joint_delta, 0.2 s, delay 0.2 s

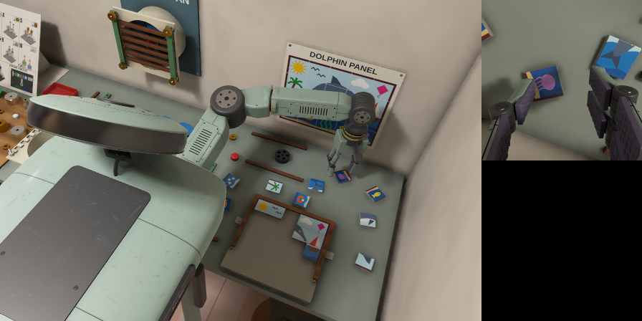R joints -2 108 88 79 72 96 75, 670 -370 70, -1 0 -100, -44 90 1, 54. Torso joints 592. Base. Camera -219 -362 1040, 61 23 -76, 39 -92 4

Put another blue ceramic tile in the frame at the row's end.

R532482536445519473401500
